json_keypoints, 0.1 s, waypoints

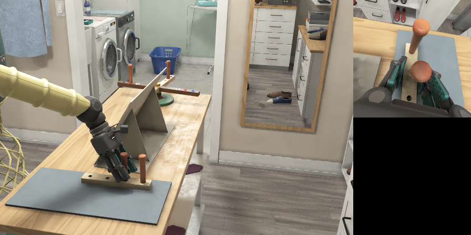R 746 -503 58, 48 -20 -85, -38 -92 0, 37. Camera 891 -1576 715, 2 92 -40, 100 -1 1
{"arm": {"points": [688.0, -478.4, 160.2, 756.7, -476.3, 57.9, 734.9, -528.8, 57.9]}}

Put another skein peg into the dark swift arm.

{"arm": {"points": [686.6, -478.8, 159.4, 748.6, -493.2, 57.2, 741.2, -511.8, 57.2]}}
